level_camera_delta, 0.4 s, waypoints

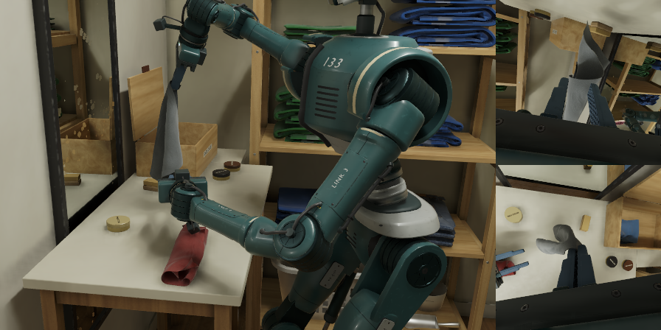R -183 198 1322, -37 88 29, -12 -36 93, 2. L -161 420 1209, -19 8 98, -98 1 -20, 29. Base. Camera 542, 1 30 95, 100 -2 0

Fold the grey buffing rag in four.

R500499500500514501498 L505498511501496500500 B500500500
